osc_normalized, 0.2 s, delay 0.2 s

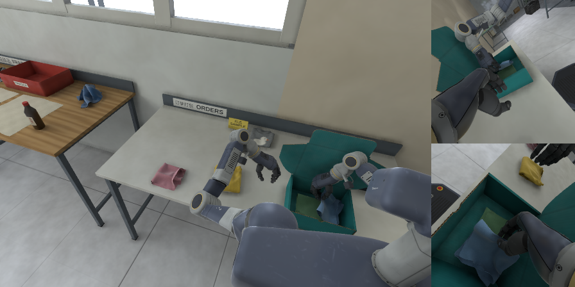R 507 -15 98, -6 -30 -95, -2 95 -30, 1, tips 16 40 122, 21 55 125, 4 55 124, -13 52 122, -28 54 110. L 457 237 170, -4 -19 -98, -8 98 -18, 28, tips 15 -26 124, 21 -68 126, 4 -69 125, -12 -69 121, -27 -71 109. Base. Camera -218 264 923, 71 23 -66, 34 -94 4

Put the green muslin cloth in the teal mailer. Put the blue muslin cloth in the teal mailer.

[-0.001, 0.077, -0.071, 0.059, 0.000, 0.000, 1.00, 0.000, 0.000, 0.000, 0.000, 0.000, 0.000, 0.000, 0.000, 0.000, 0.000, 0.000, 0.000, 0.000, 0.000, 0.000, 0.000, 0.002, -0.001, 0.000, 0.000, 0.000, 0.41, 0.000, 0.000, 0.000, 0.000, 0.000, 0.000, 0.000, 0.000, 0.000, 0.000, 0.000, 0.000, 0.000, 0.000, 0.000, 0.000, 0.000, 0.000]
